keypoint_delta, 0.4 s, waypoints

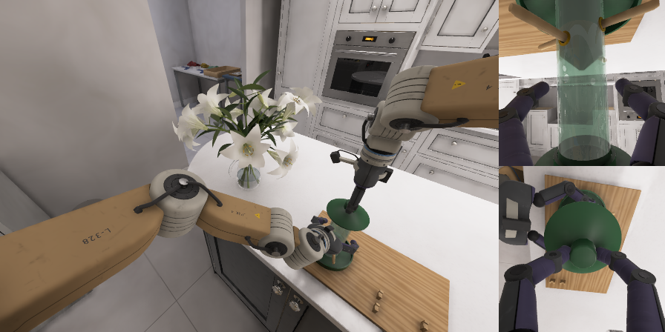R 270 379 326, 0 100 0, 59 0 81, 24, tips 0 -19 145, 0 22 146. L 268 500 323, 68 53 51, -60 0 80, 78, tips 0 48 147, 0 -47 147. Base. Camera 624, 0 61 79, 100 0 0

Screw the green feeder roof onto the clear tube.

R500501500509501511492501488t500527487i500461479 L500500500517500477483500522t500484500i500516500 B500500500
